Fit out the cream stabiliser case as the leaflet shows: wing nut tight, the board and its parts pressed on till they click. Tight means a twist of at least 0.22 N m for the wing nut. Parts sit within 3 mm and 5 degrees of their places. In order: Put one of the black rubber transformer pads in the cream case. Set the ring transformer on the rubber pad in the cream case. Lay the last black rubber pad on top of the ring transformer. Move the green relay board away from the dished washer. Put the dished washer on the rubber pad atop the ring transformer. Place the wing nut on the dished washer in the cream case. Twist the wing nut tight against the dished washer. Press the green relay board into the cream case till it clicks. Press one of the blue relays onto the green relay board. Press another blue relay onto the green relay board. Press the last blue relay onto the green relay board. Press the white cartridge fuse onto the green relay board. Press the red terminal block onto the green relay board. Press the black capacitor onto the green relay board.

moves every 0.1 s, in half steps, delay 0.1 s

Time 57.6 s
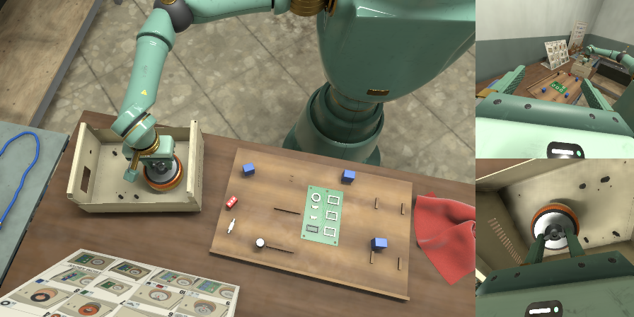C566 R443702337499600499400500507040e459641408 L647617328410513459459507591110e706680368

R499500501500608500500
R499500501500612500500
R499500501500612500500
R500500503500612500500
R500502503500612500500e500498497
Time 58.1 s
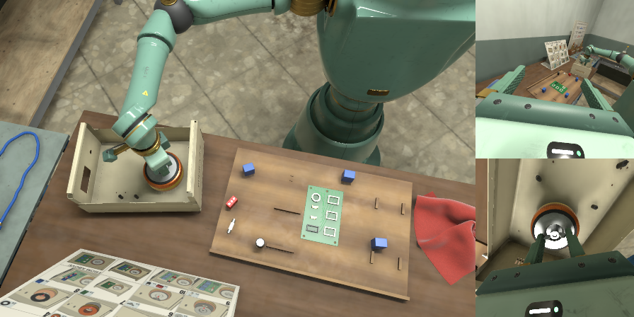C566 R443702337499600500439499579040e459642408 L647617328410513459459507591110e706680368

R500502503500612500500
R500502503500612500500
R500502503500614500500
R500502503500614500500
R500502503500612500500
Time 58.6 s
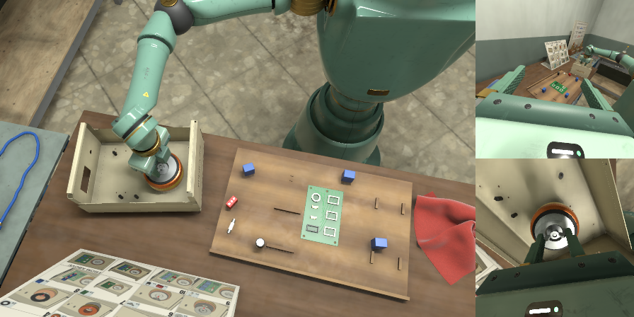C566 R443702337498600501544500590040e459642407 L647617328410513459459507591110e706680368

R500502503500612500500
R502502504500612500500
R502502504500608500500
R502502504500588500500
R502502504500562500500e499494501
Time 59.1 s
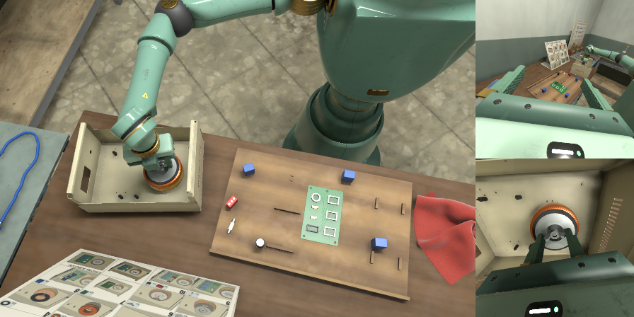C566 R443702337499600502599500511040e460643407 L647617328410513459459507591110e706680368

R502502504501532499500
R502502504501512499514
R502502504501502499512
hold
hold
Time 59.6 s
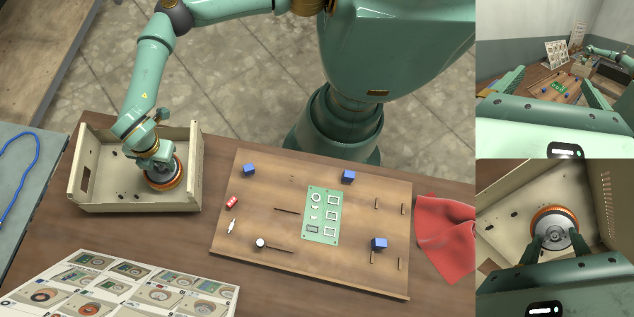C566 R443702338500600502598500481052e459642407 L647617328410513459459507591110e706680368

R500498500500494500500
R500498500500460500500
R501498501500424500500
R501498501499398501500
R500498500499386501500
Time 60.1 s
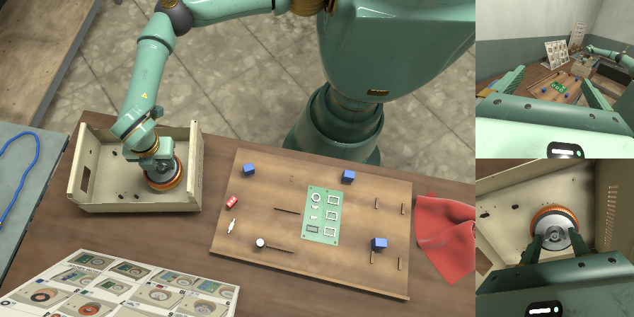C566 R443702338500600502600500509052e459642407 L647617328410513459459507591110e706680368

R499500501500380500500
R499500501500378500500
R500500500499378499500
R500498500499380499500
R500498500500380500500
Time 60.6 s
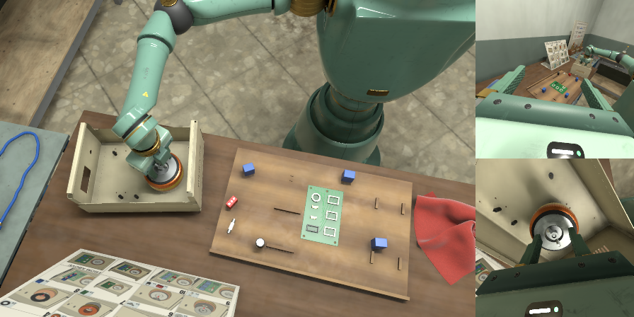C566 R443702337499600501541500591052e459642408 L647617328410513459459507591110e706680368

R500498500500378500500
R500500500500378500500
R500500500500380500500
R500500503500380500500
R501498501500382500500
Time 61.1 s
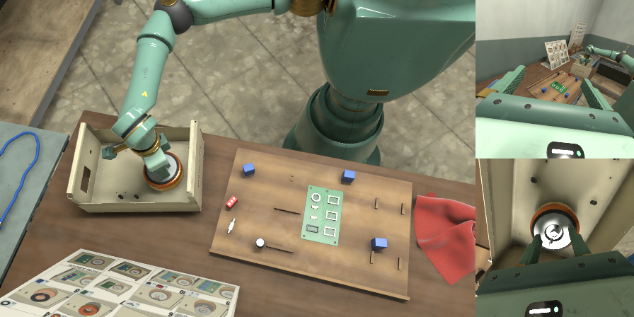C566 R443702337499600500439499579052e459642408 L647617328410513459459507591110e706680368

R501498501500404500500
R500498500500434500494
R500500500500466500500
R500500500500488500500
R500500500500498500494
